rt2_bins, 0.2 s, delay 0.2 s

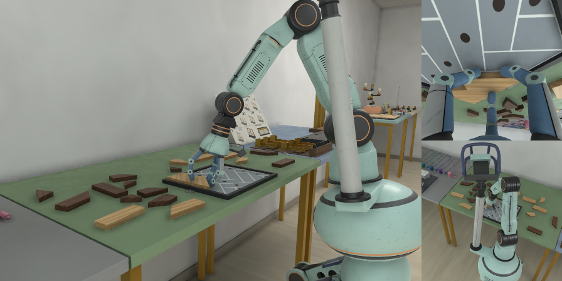R 304 307 825, 19 22 -96, -26 95 16, 51, tips 0 -31 145, 26 11 145, -35 21 147. Base. Camera -335 1126 1130, 59 -79 -17, -80 -61 2

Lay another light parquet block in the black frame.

0 128 128 128 128 128 128 128 128 125 128 128 128 128 131 127 129 128 128 128
